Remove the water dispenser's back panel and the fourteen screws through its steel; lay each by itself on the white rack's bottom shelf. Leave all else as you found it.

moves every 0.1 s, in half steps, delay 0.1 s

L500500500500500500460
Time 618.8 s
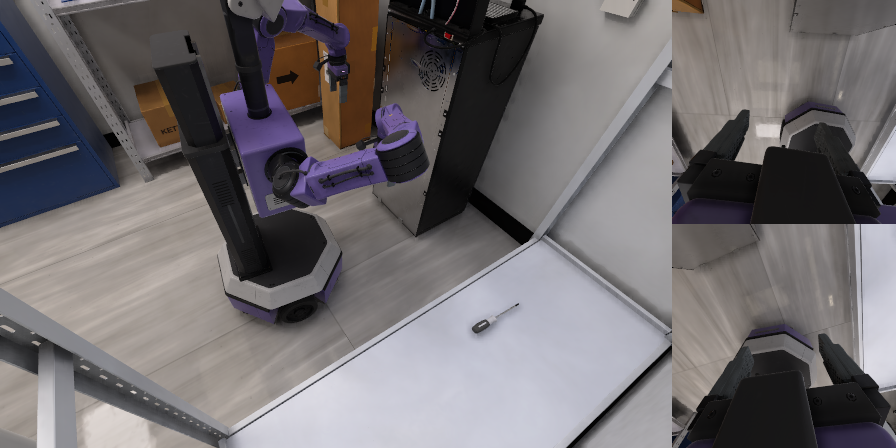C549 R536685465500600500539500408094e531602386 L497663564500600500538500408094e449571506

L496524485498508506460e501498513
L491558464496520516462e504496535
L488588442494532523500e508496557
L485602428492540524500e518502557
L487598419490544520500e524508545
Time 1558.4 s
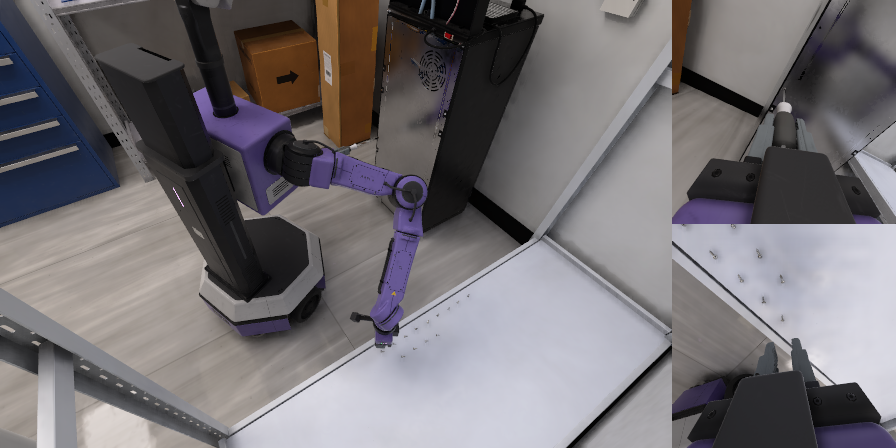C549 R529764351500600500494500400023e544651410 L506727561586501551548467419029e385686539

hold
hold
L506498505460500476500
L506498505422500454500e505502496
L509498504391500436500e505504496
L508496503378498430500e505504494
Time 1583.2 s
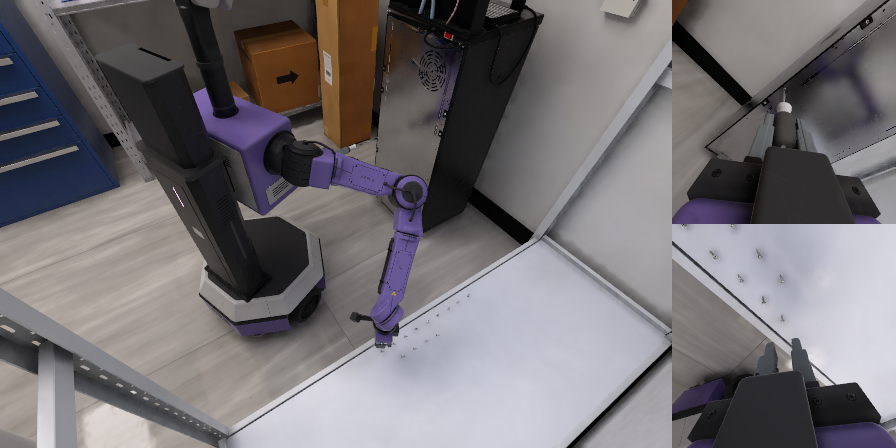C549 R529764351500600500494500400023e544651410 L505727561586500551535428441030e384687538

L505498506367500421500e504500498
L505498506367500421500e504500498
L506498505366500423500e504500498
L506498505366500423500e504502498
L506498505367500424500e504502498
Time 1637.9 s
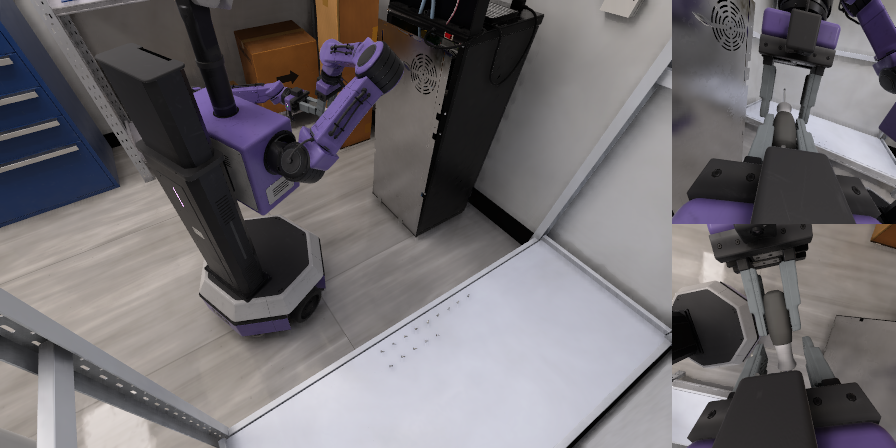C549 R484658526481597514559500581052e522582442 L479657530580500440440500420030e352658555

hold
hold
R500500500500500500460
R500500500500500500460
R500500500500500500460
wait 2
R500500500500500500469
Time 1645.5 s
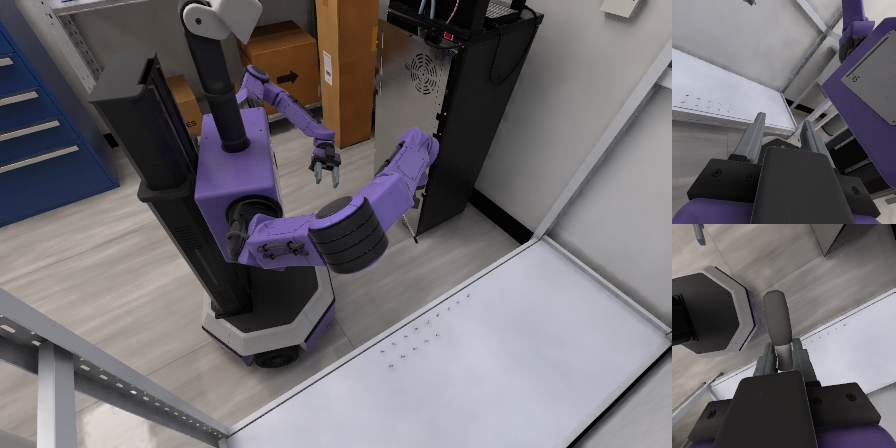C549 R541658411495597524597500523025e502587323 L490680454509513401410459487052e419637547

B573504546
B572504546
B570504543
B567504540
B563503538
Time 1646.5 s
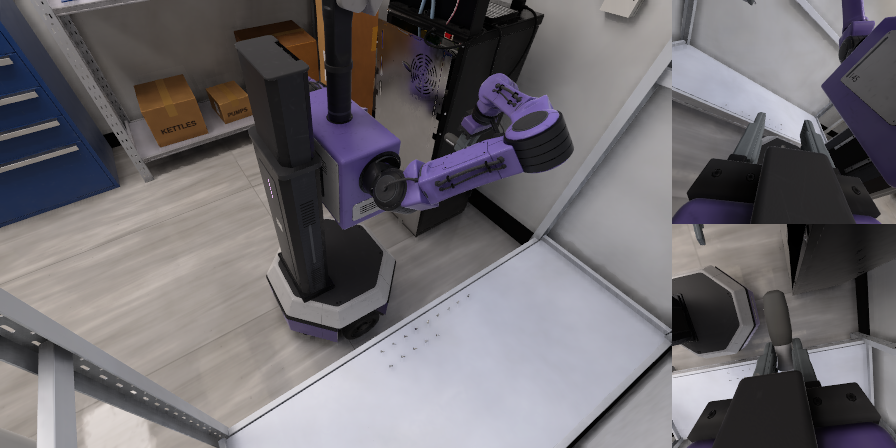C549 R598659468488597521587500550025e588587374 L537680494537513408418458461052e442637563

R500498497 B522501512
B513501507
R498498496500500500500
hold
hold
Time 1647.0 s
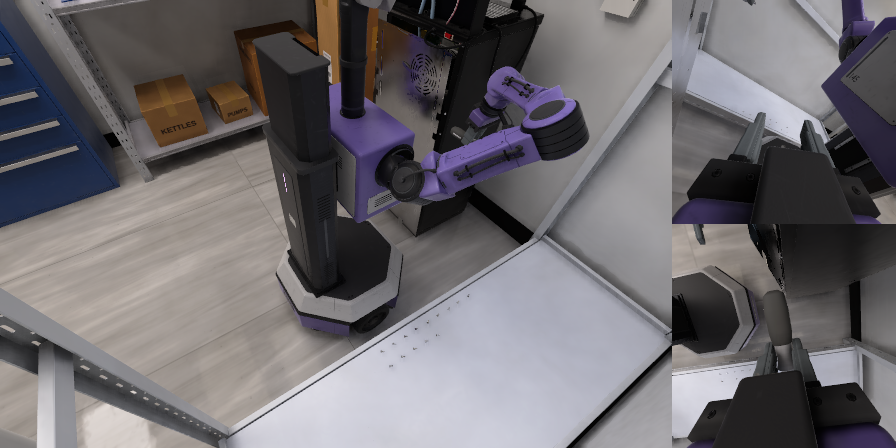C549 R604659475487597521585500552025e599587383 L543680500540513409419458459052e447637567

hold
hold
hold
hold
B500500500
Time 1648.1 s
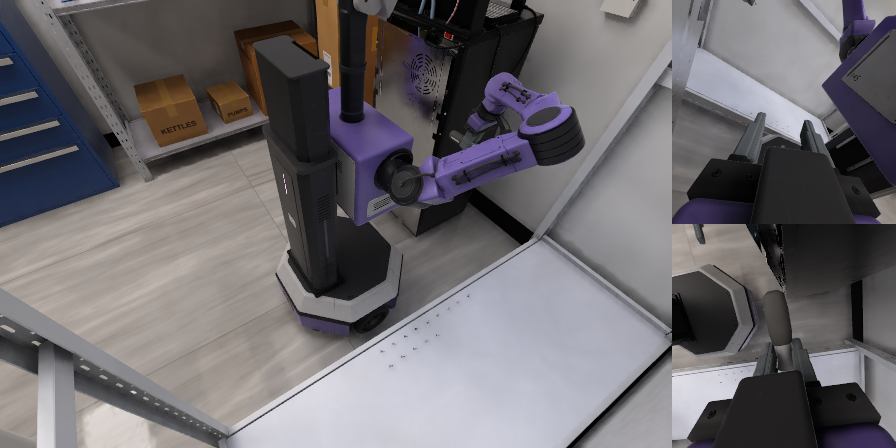C549 R604664476487597521585500553025e599591383 L542685500540513409419459459052e446642567

Re498536499
R500514500 L500514500
hold
hold
L500502500
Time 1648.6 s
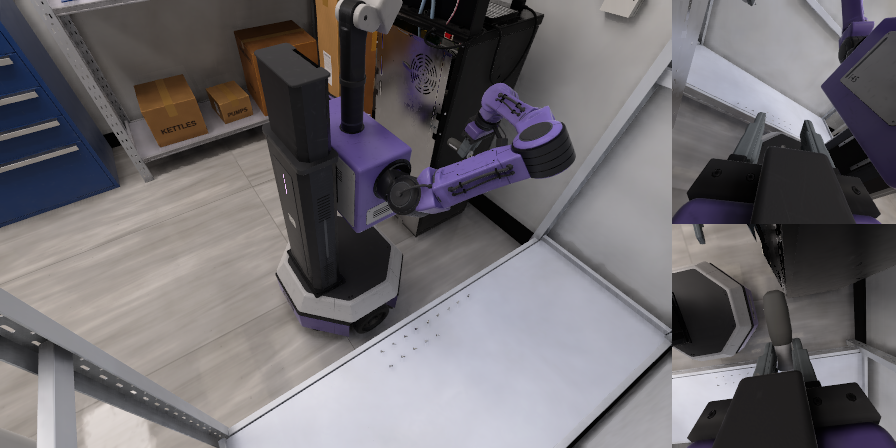C549 R604670476487597521585500553025e599598383 L542691500540513409419459459052e446648567

hold
hold
R509534467500488500500
R517568436500474500500
R524596409502464501500
R525606400500460503500
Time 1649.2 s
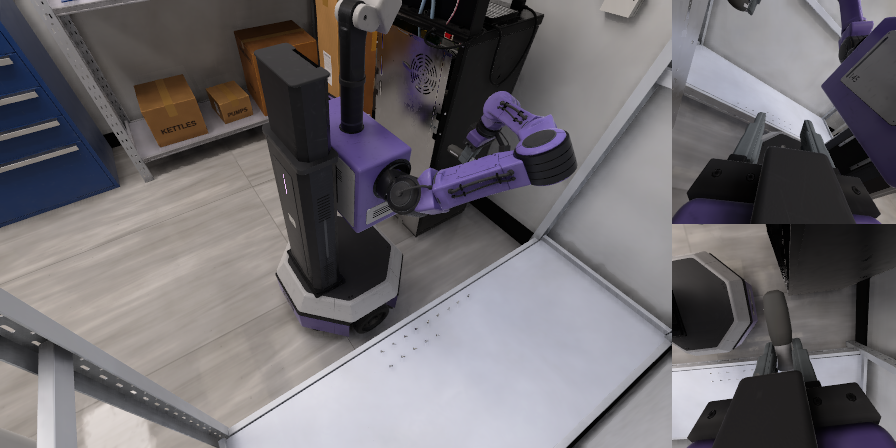C549 R605676470485597520581500559025e600600380 L542691500540513409419459459052e446648567

R525608397499460502500
R526608395499458502500e509584425
R526608395500458500500
R526610395500458500500
R526610395500458500500
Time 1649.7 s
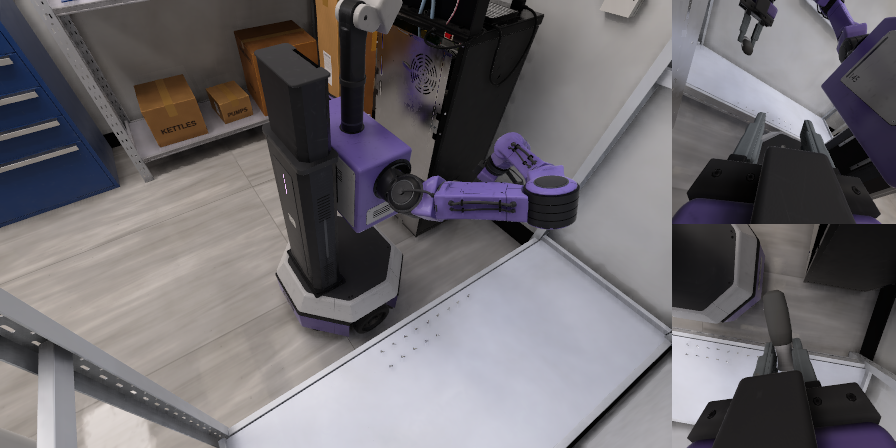C549 R611697450479596516561500579025e603616365 L542691500540513409419459459052e446648567

R526610395500460500500
R527610394500460500500
R527610394500458500500
R527608394498458499500
R527608394498458499500
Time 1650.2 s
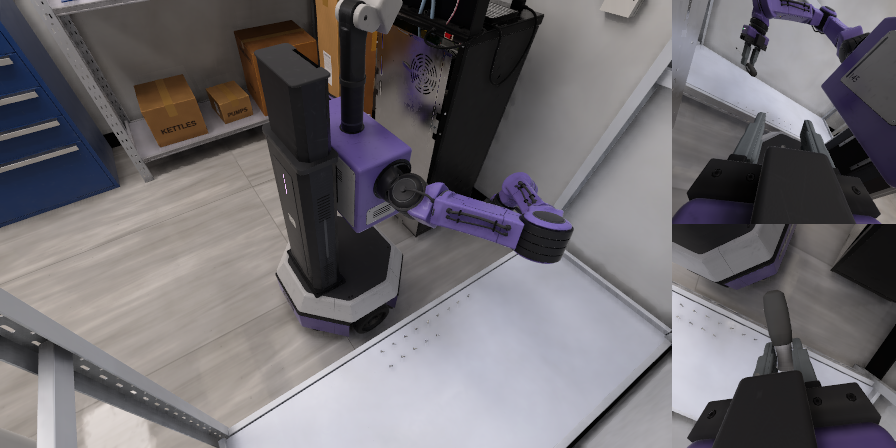C549 R617719429475596510536500593025e601630354 L542691500540513409419459459052e446648567

R527608394500458500500
R529608395500458500500
R529608395500460500500e499534494
R529608395500460500500e506530505
R530608393500460500500e510530510
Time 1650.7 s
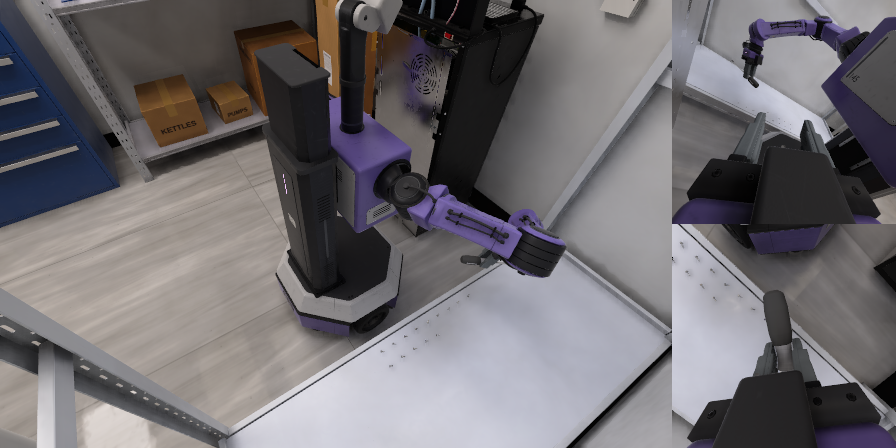C549 R622741408472596502508500600025e599638351 L542691500540513409419459459052e446648567

R529610395500458500500e516530519 Le500500500
R528612399500460500500e521536530
R525616410500464500500
R520622431501472498500
R514622456500482497500
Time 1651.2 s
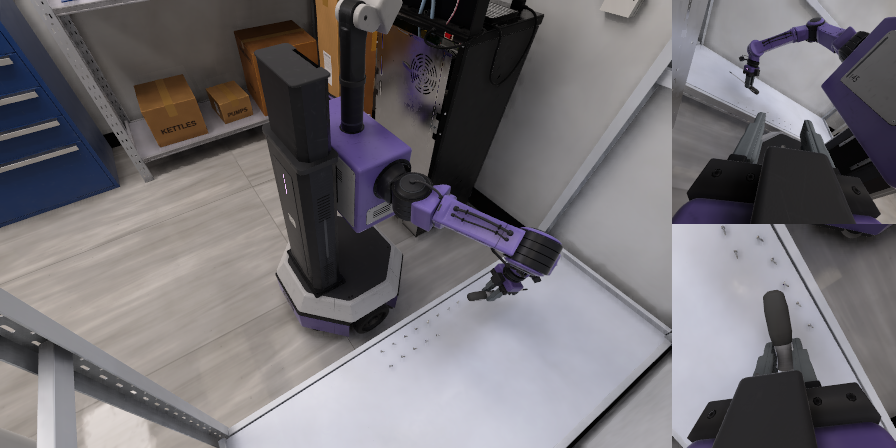C549 R628763388471596495482500598025e603645355 L542691500540513409419459459052e446648567

R508608479
R503588492
R502566501
R502550501501500498500
R500532503
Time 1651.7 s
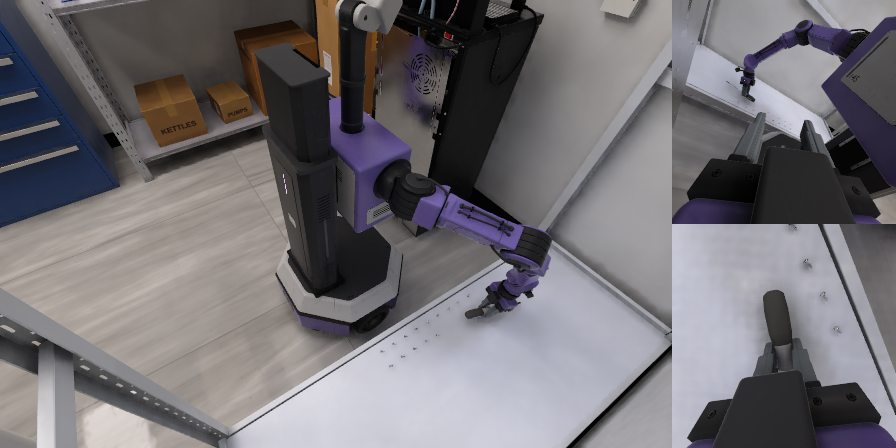C549 R629782384472596493476500597025e608656366 L542691500540513409419459459052e446648567

hold
hold
hold
hold
R500498500500500500522
hold
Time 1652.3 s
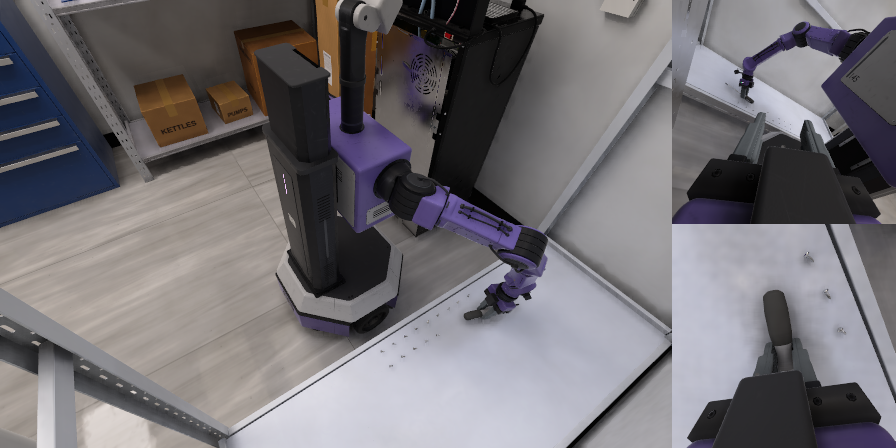C549 R629786384473596493476500597025e609659369 L542691500540513409419459459052e446648567

hold
hold
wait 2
R503490500
R509472501
R515446503
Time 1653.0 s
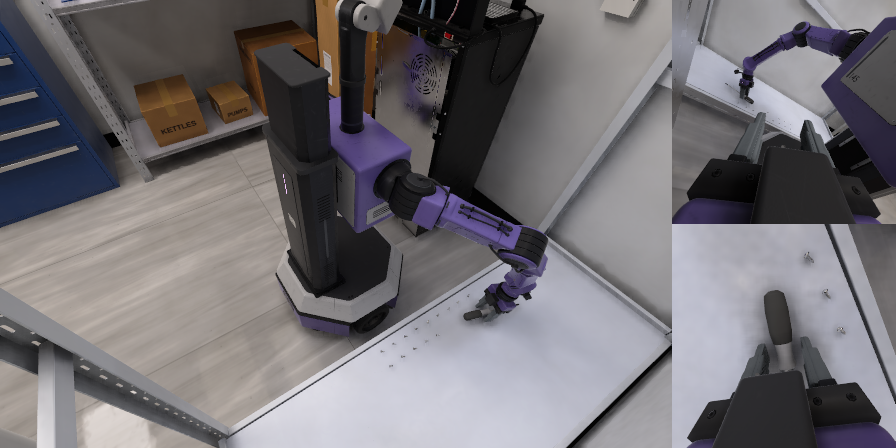C549 R629785384473596493476500597047e609659368 L542691500540513409419459459052e446648567

R523424506
R525408506e488446459
R527400507e483448456
R523414506e484458464
R516444504e489476477
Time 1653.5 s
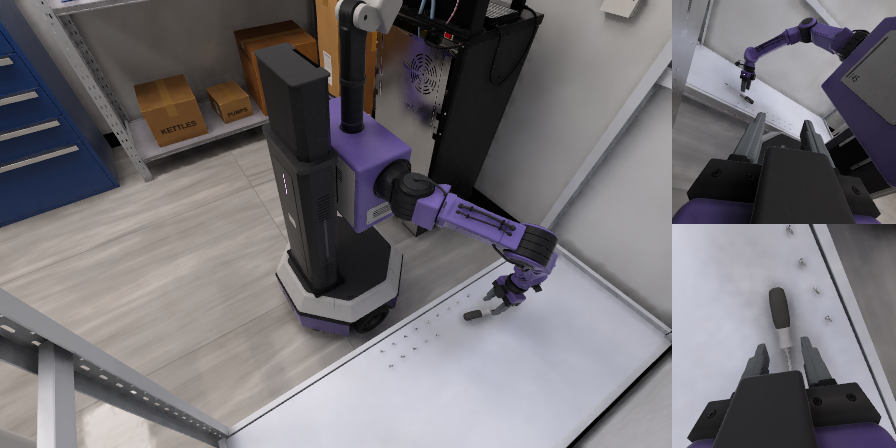C549 R633771385473596493476500597047e607650362 L542691500540513409419459459052e446648567

hold
hold
hold
hold
R494478543506510512463 L488466531502498494472
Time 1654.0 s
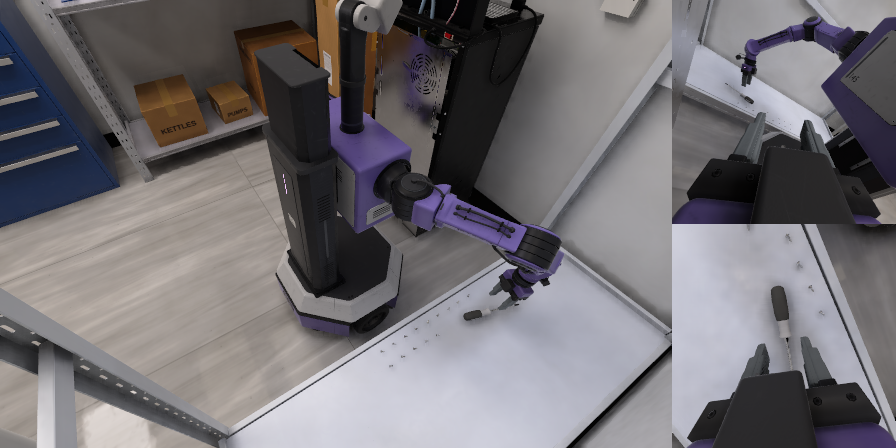C549 R635764386473596493476500597047e606647359 L542691500540513409419459459052e446648567

R490456586511520523500 L476434561503498490500
R486438623515528533500 L465406586503498485500
R483430636518530537500 L461396595503498482500e446402459
R483428640518532537500 L459392598503498482500e448410453
R483428643519532538500 L459390598501498481500e452422451
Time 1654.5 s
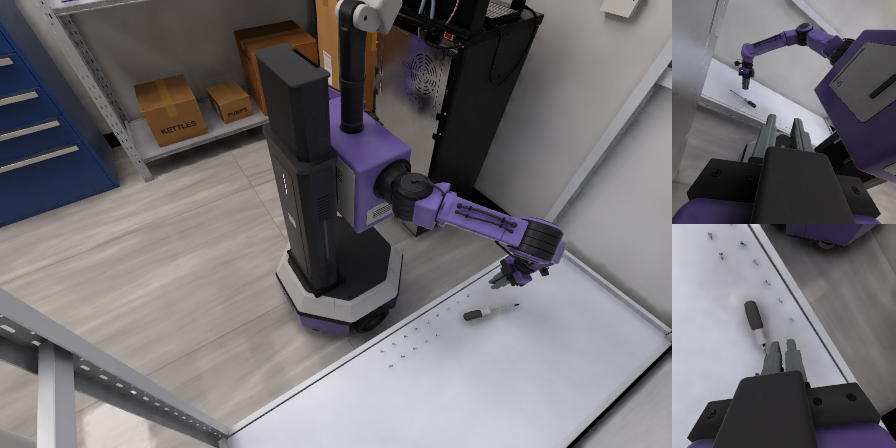C549 R634758398462592502486493599010e609646365 L539681509541512410417463457024e439636562

R482428642519532538500 L459390598501498481500e461436452
R481428639518532540500 L460390600501498481500e461454455
R476430636518532540500 L460390600501498481500e466470461
R473430633519532538500 L459388598501498481500e472482467
R467434629519532538500 L458390600501498481500e479488475
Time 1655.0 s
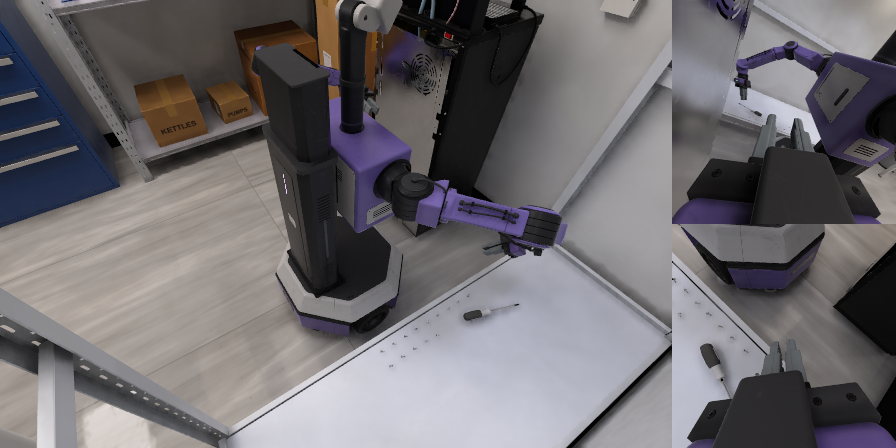C549 R629742429440576525514480597010e613646374 L530658531545509411415476454024e431623553

R460436624519534538500 L458390600504498481500e486494482
R455440621519534538500 L458390600504498481500e491502491
R450440617519534538500 L459390598504498481500e496514502
R444444612518532540500 L459390598501498481500e503518512
R439446609518532540500 L460390600501498481500
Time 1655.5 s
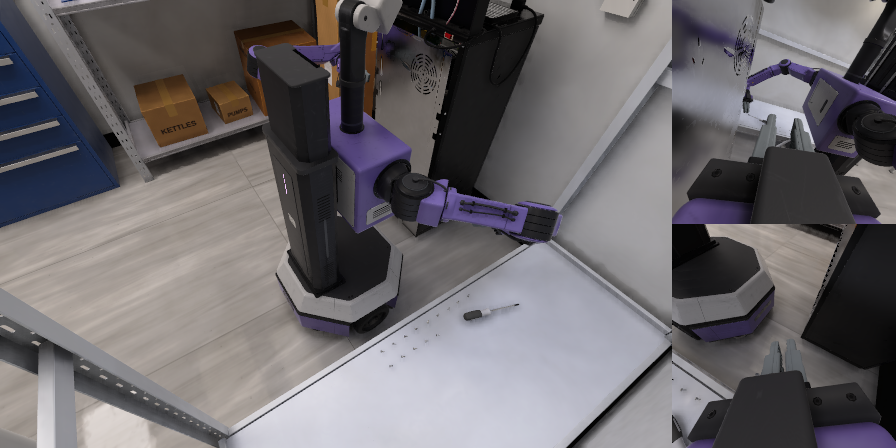C549 R621730454431555548541475588010e614648379 L521636550548506413413488452024e428622549

R435450604519534538500 L459390601501498481500e517544532
R430452600519534538500 L460390600503498482500e529566545
R427452598518534537500 L474392602503496482500e554582566
R424454596516534539500 L498400599502498484500e583582577
R423456593516534539500 L544422586501498486500
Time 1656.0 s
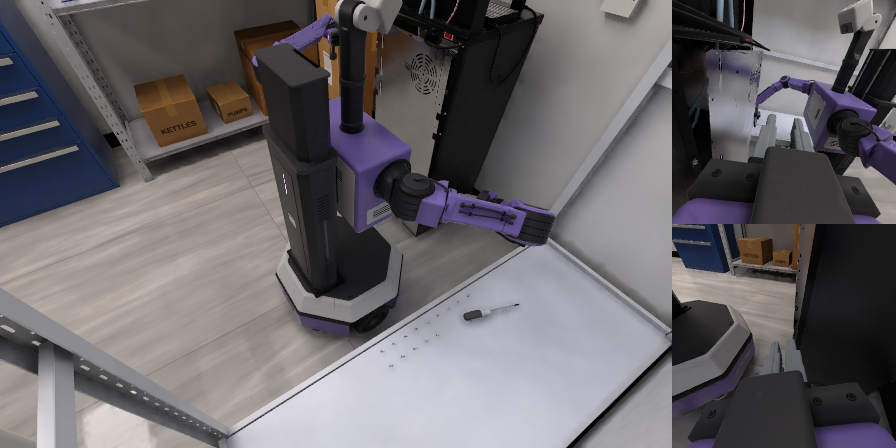C549 R608719475433529568565480573010e614651379 L513614570550503414414499450024e432631556

R425458591518534537500 L587448568e628548575
R429460585517532534500e496528502 L609472547e620522559
R436464575517528532500e489552505 L605486532
R455476552511520523500 L577494516
hold
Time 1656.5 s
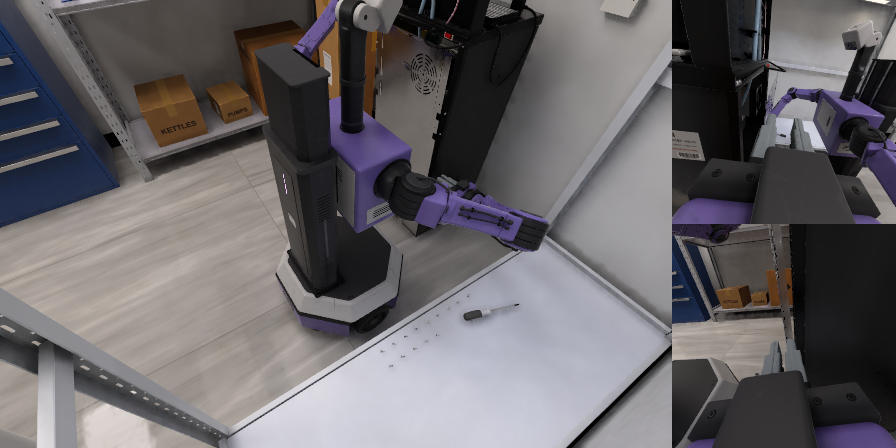C549 R594711493445505583583491555010e613658380 L527604584551500414414505449024e454640570

hold
hold
hold
hold
R488500521500500500503 L513500482
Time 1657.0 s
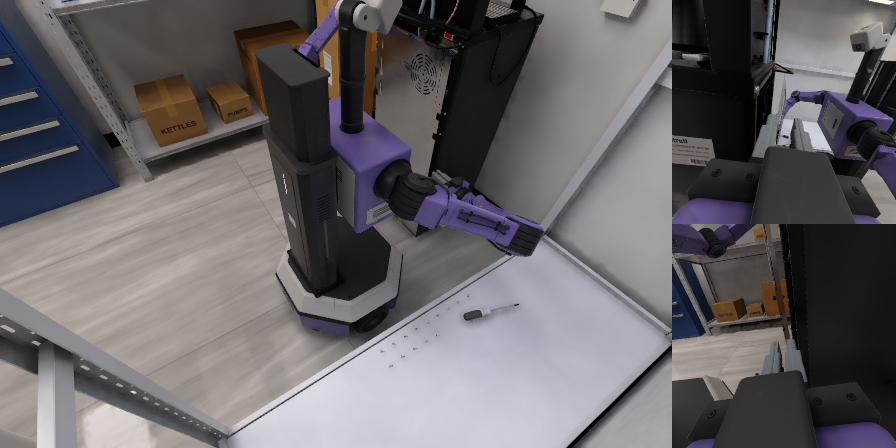C549 R591709496449500586586495551010e612662380 L532604584551500414414505449024e458640571

R475500541500500500503 L523500465
R469500549500500500496 L529500457
R472500546 L526500460
R478500538 L523500465
R481500533 L519500470
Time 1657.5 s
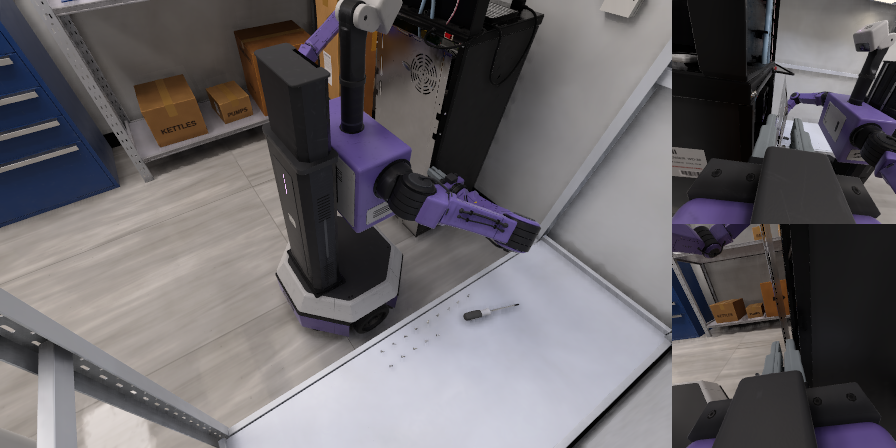C549 R587709502449500586586495551008e612664385 L536604579551500414414505449024e456640571

R482500529 L517500473
R484500526 L515500476
R489500519 L511500481
hold
hold
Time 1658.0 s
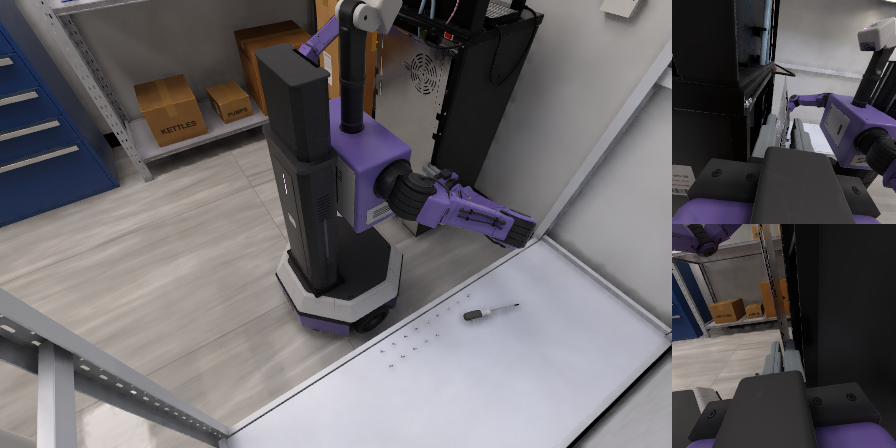C549 R583709508449500586586495551008e612666389 L539604574551500414414505449024e455640570

hold
hold
R500500503500500500492 L500498500500500500477
hold
hold
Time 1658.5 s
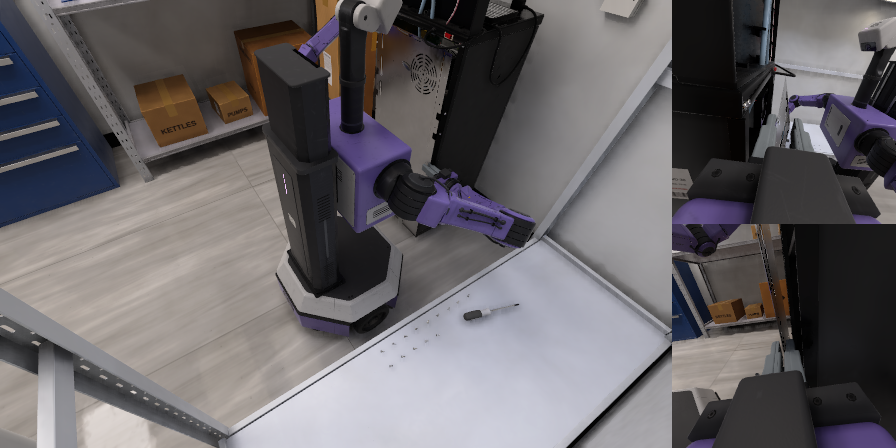C549 R584709509449500586586495551002e612666389 L540604573551500414414505449010e454640570

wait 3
R497498500 L502498501
R499494502 L503496502
R499490502500500500500 L503492502
R497486500 L502486501
R496480499 L500480500
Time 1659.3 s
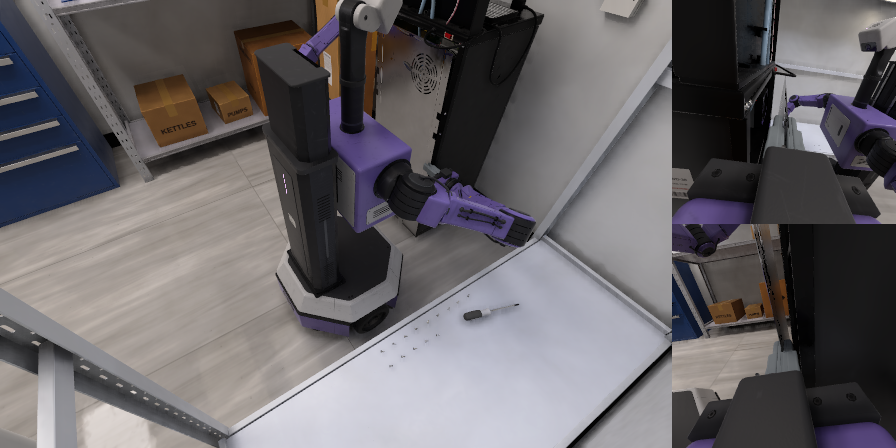C549 R584709509449500586586495551002e612666390 L540604573551500414414505449007e455640570

R497474498 L500476497
R497480498 L500480497
L500488497500500500500
hold
hold
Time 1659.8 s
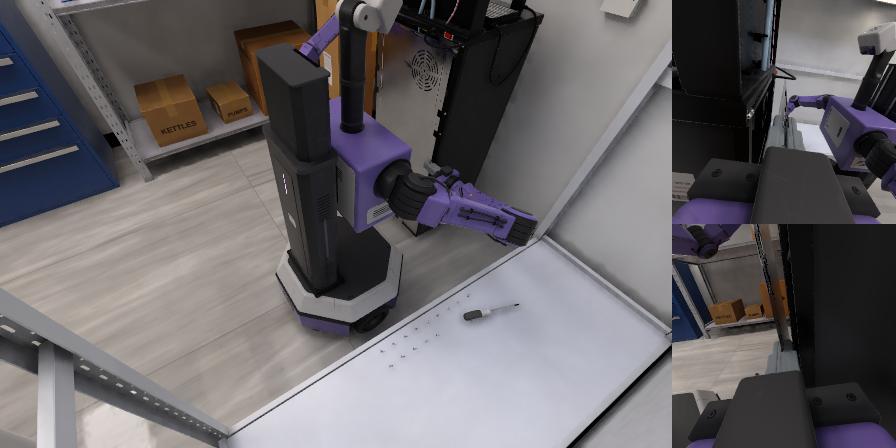C549 R584707509449500586586496551002e613664389 L540601574551500414414505449007e456640571

hold
R492488497 L492490494
R489484495502500497500 L484486488501500498500
R486482492 L476484485502500497500
R484482491502500497500 L473484483
R484484491502500497500 L473486483502500497500
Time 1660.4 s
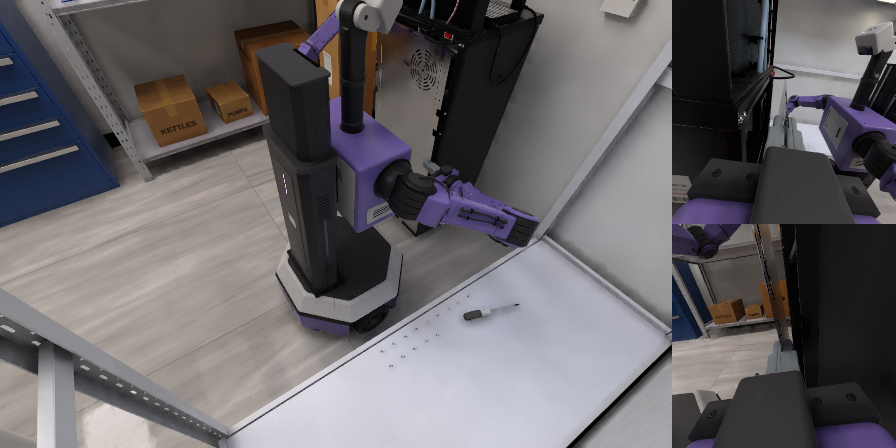C549 R583705508449501586586494551002e613664388 L538600572551500414414506449007e455639570

R484486491505500496500 L471488482502500497500
R483486490 L470490481502500497500
R483488490505500496500 L470490481502500497500
R484486491 L471490482502500497500
R486484492505500496500 L473484483502500497500
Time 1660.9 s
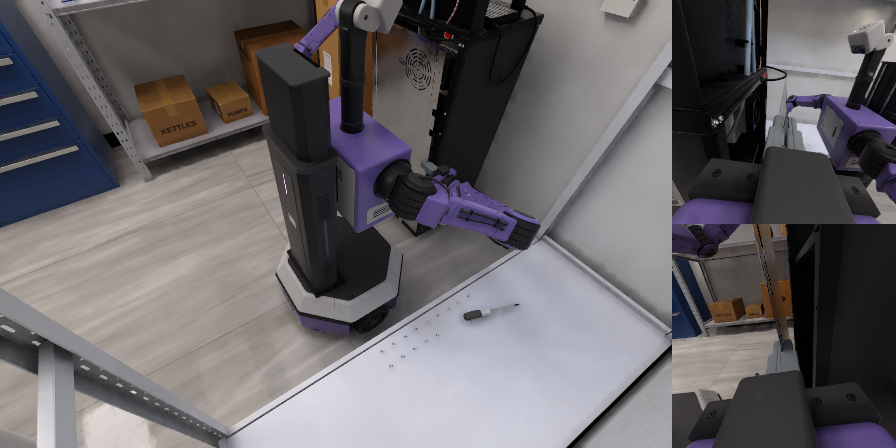C549 R580704507449501586586492551002e612663386 L533598569551500414414508449007e449639568

R486474492 L474474484
R484462491 L477464484
R478460486502500501500 L481462486
R473468483500500503500 L485468489498500503500
R476478485 L490480493
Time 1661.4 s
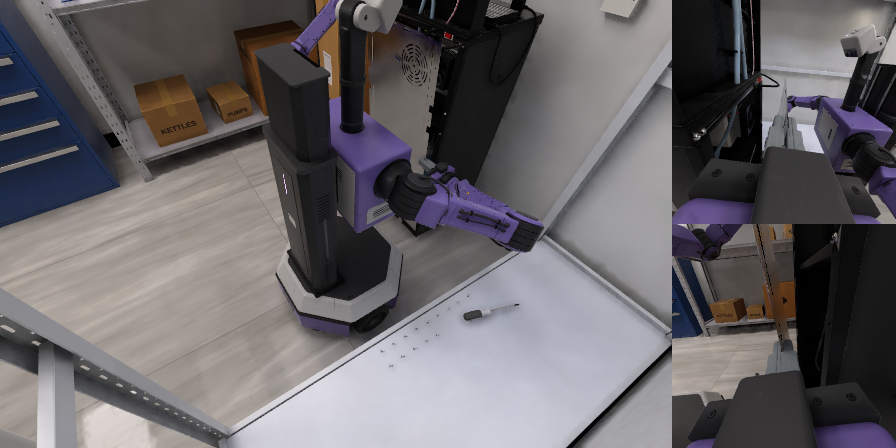C549 R576698505449501586586491551002e612661383 L528593566551500414415509449007e447639567

R484488491500500503500
hold
hold
L500496497
hold
hold
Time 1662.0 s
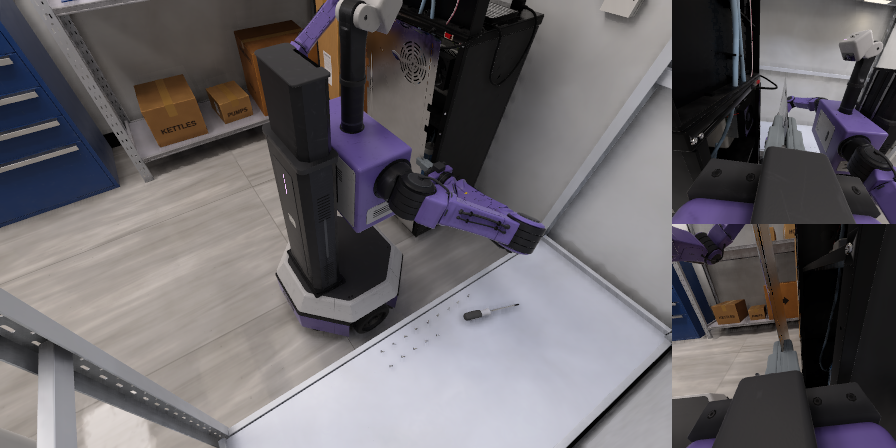C549 R574697503449501586586492551002e612661381 L527592566551500414414508449007e447639567

hold
R498494499
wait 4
B494500497
B483500493
B470500488
B459501484
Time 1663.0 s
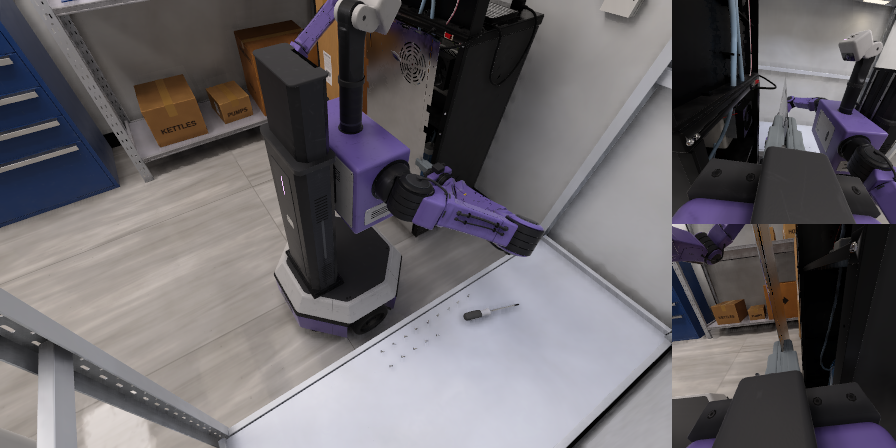C549 R572697501450501587586493550002e609661378 L527592564550500414414508450007e446639566

B450501479
B443501476
R498494499 B437501474
B434502472
B434502471
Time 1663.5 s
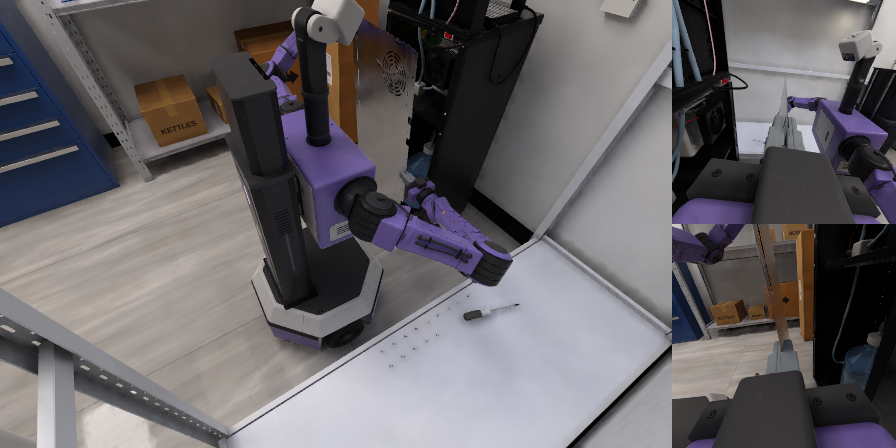C549 R553697481457501590590492543002e580661356 L512592548544500410410508457007e432639556

L502498497 B436502473
L501498498 B439501476
B446501479
B455501481
B465501485
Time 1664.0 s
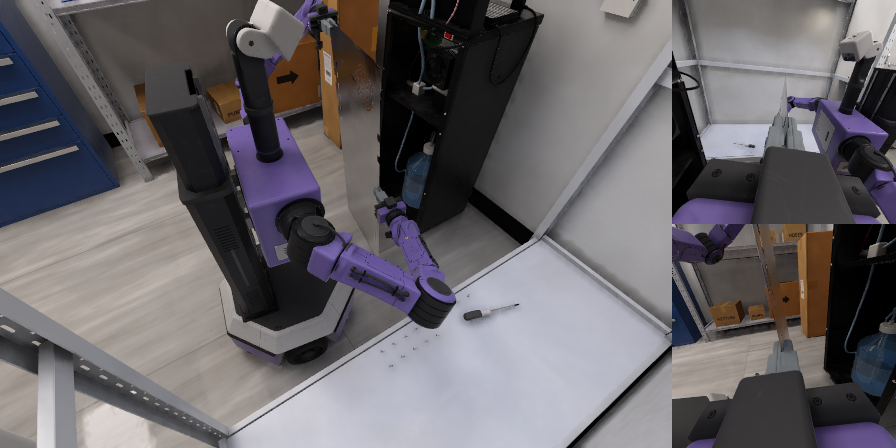C549 R528697460466501594594492534002e543661332 L493592530535500406407508465007e415639546

L501500498 B477500491
B489500497
hold
hold
hold
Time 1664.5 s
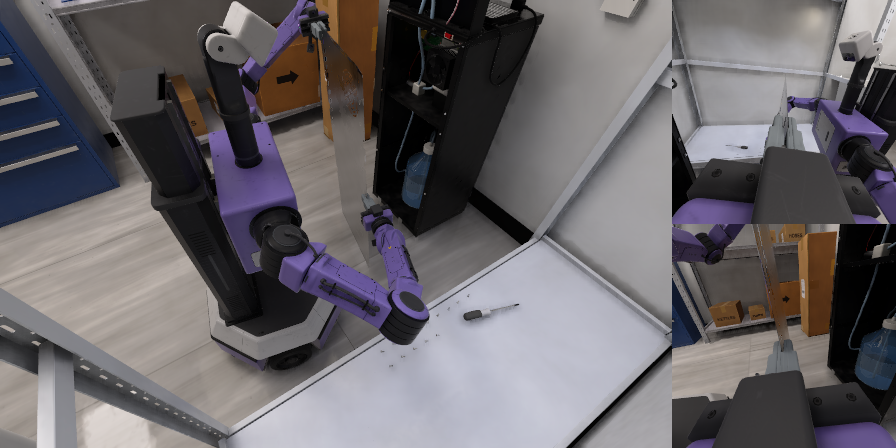C549 R519697453468501595595492532002e530661325 L487592525532500405406508468007e408639543

hold
R505480496499500502500 L510480500499500502500
R514460495498500503500 L523464502499500504500
R524434490495498506500 L541438505498498506500
R532412486495500506500 L553422506499498509500
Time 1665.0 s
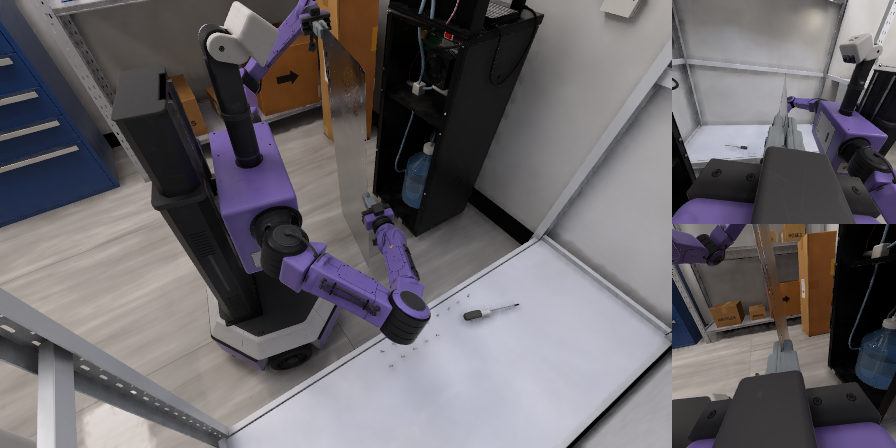C549 R520695453468502595595494532002e531659325 L489590525532499405405506468007e411638543

R538394478493500507500 L558410505499498509500
R539384469491500506500 L556406501499498509500
R537380455489500502500 L542414496
R532382442487500498500 L526428491502498504500
R529386432485502494500 L511446491
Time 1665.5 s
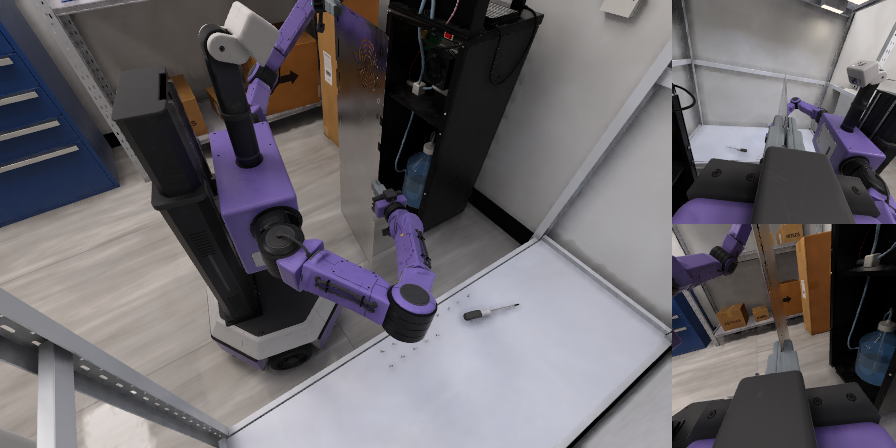C549 R527676448466507594594501534002e530642319 L499575526534500406406499466007e430632544

R528390427483502493500 L504462491504500501500
R529394422480502490500 L499480494
R530396418478500489500 L498494496507500500500
R529398415475502487500 L494516498
R530402411472502487500 L493536500510500500500
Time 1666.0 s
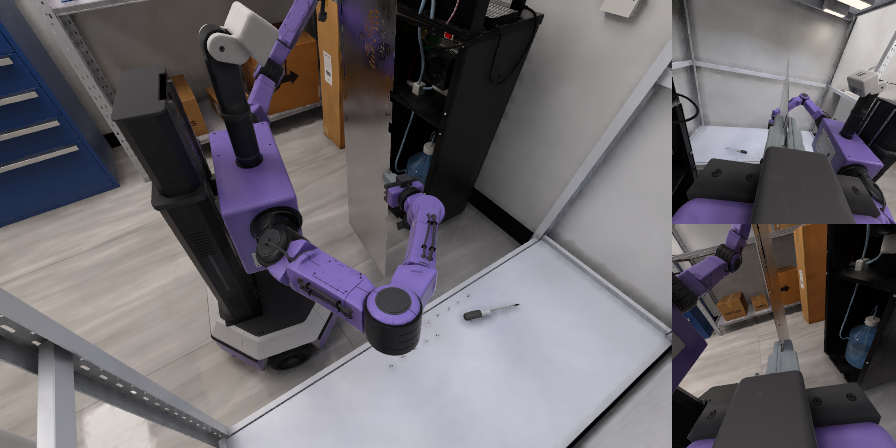C549 R532655434467522592594502534002e518625308 L501568525534501406406498466007e435628543

R531412409469500485500 L493568503
R533422410466500485500 L496596502510500500500
R531432416466500485500 L496618502
R528440424466500485500e477482491 L497630500509500501500
R523446433466500485500e488484499 L498636499509500501500
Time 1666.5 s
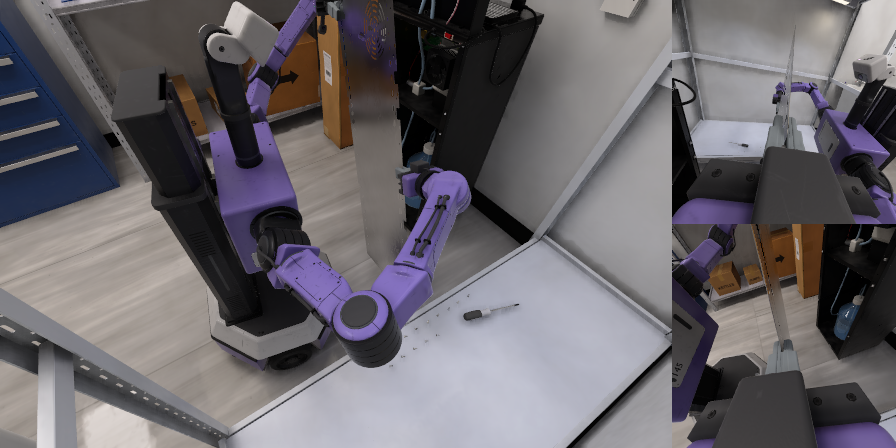C549 R538639416470547583594501533002e508618301 L501582525533504406406499466007e427634544

R520450441468500487500e496484505 L500638497510500503500
R519454450469500488500e502482511 L500640493
R517458456471500489500e505480514 L501640491509498501500
R514462463471500489500e504474518 L501640488509498501500
R512466469471500489500e506474519 L502638487509500501500
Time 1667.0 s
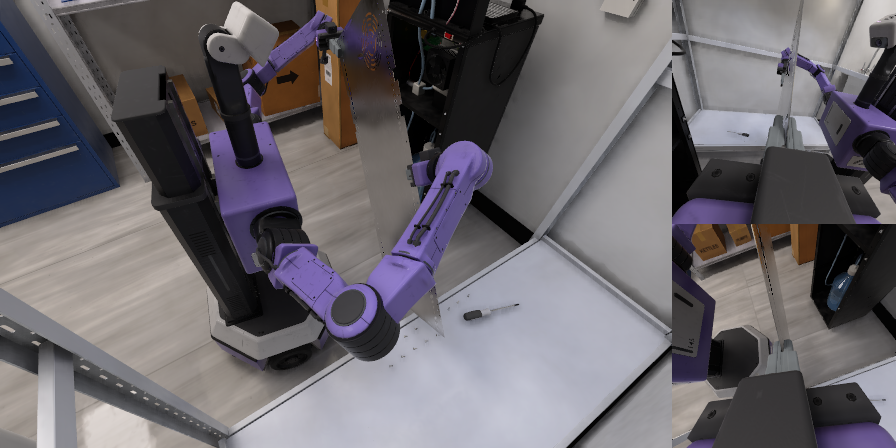C549 R542630405475569569594501533002e506614302 L501608524533507406406499467006e414640544

R509468474474500489500e506474522 L503638485508498503500
R507472480475500487500e504472522 L503638482508498503500
R506476485477500488500 L505636479
R504480488475500490500 L506634477506500502500
R503486492477500491500 L507634473506500502500
